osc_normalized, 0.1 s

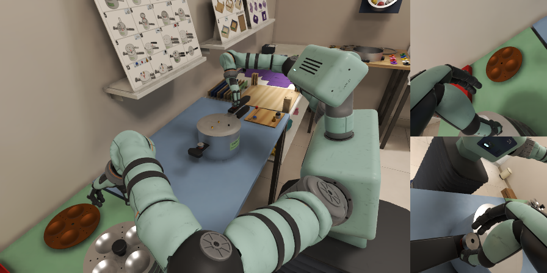R 519 -337 181, 0 1 -100, -58 82 0, 35, tips 13 16 105, 20 63 105, 6 64 105. L 543 383 217, 0 0 -100, -91 -41 0, 59, tips 12 -4 104, 18 -75 105, 3 -76 105. Base. Camera 113 611 685, 44 -70 -56, -87 -49 -5

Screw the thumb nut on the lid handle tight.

[0.004, 0.006, 0.006, 0.004, -0.003, 0.324, 0.08, 0.000, 0.000, 0.000, 0.000, 0.000, 0.000, 0.000, 0.000, 0.000, 0.001, 0.003, -0.001, 0.000, 0.000, 0.000, -0.47, 0.000, 0.000, 0.000, 0.000, 0.000, 0.000, 0.000, 0.000, 0.000, 0.000, 0.000, 0.000]
